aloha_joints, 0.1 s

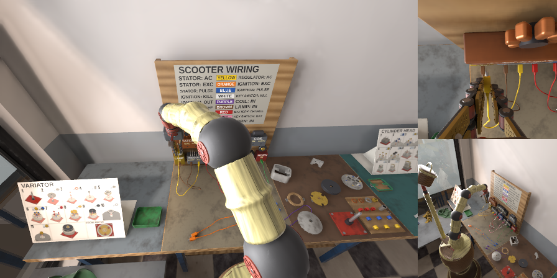R joints -15 22 20 72 -6 57 30, 721 159 233, 18 -5 -98, -22 -98 1, 11. Torso joints 212. Base. Camera 60 171 863, 73 -21 -65, -27 -96 0
[-0.261, 0.385, 0.346, 1.256, -0.110, 0.994, 0.530, 0.09, 0.212, 0.000, 0.000, 0.000]

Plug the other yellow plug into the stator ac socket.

[-0.254, 0.411, 0.336, 1.228, -0.108, 1.006, 0.516, 0.00, 0.212, 0.000, 0.000, 0.000]
